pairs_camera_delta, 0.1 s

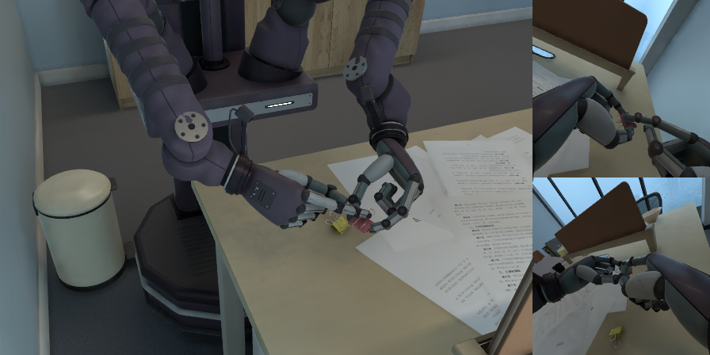R 108 31 852, 77 13 62, 49 50 -71, 0, tips 34 89 105, 30 118 140, 6 32 67, -9 29 61, -21 30 56. L 155 66 802, -59 78 -22, -73 -40 56, 12, tips 16 -21 139, 14 -59 140, 7 -37 66, -9 -37 58, -23 -36 52. Camera 633, 0 -82 -57

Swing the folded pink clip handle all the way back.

R: position x=+0 y=+0 z=+1 rotation rx=+0.1 ry=-0.2 rz=+0.0 thumb thumb_x=+1 thumb_y=+0 thumb_z=+0 index index_x=-1 index_y=-2 index_z=+0 middle middle_x=+0 middle_y=-1 middle_z=+0 ring ring_x=+0 ring_y=+0 ring_z=+0 little little_x=+0 little_y=+0 little_z=+0 | L: position x=+0 y=+0 z=+0 grip=-12 thumb thumb_x=+1 thumb_y=-12 thumb_z=-2 index index_x=+2 index_y=+11 index_z=-4 middle middle_x=+0 middle_y=+0 middle_z=+0 ring ring_x=+0 ring_y=+0 ring_z=+0 little little_x=+0 little_y=+0 little_z=+0
